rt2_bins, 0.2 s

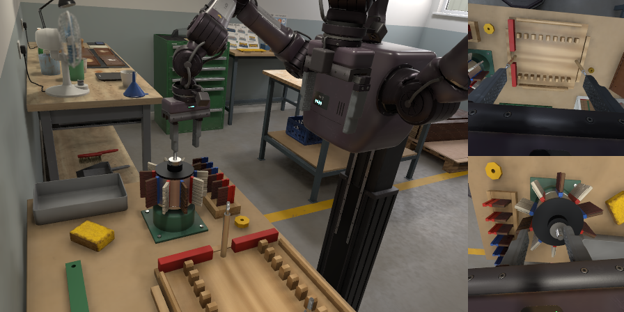R 518 -84 244, -1 0 -100, 99 15 -1, 50. L 375 239 423, 0 0 -100, 0 100 0, 110. Base. Camera 812 688 609, -45 -79 -43, -89 46 9

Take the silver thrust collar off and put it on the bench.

0 143 121 130 128 128 128 140 128 128 128 128 128 128 0 128 128 128
